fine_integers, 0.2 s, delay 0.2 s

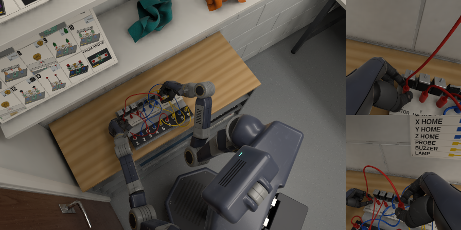R 452 -285 242, 32 56 -76, 85 -53 -3, 3, tips 15 34 124, 16 58 125, 7 45 63, -10 43 56, -22 41 52. L 605 -149 62, 2 -68 -73, -100 0 -2, 1, tips 18 -35 124, 16 -57 125, 6 -45 63, -10 -43 56, -22 -41 51. Base. Camera 183 125 1444, 15 -29 -95, -88 -47 1
45160,-28496,24236,-23268,-12664,-8325,289,1466,3361,12384,1585,5772,12525,662,4527,6313,-984,4282,5626,-2154,4123,5157,60527,-14908,6240,17806,-17996,7271,91,1834,-3493,12381,1598,-5678,12503,641,-4489,6306,-1025,-4283,5581,-2174,-4145,5103,0,0,0

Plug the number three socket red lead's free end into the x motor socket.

45255,-28512,24201,-23265,-12660,-8320,0,1471,4060,12189,1709,5066,12348,659,4525,6322,-1003,4210,5586,-2110,4120,5184,60424,-14953,5997,17886,-18005,7061,9,1823,-5820,11478,2077,-3306,11431,637,-4495,6306,-1060,-4236,5609,-2133,-4142,5112,2,-2,1
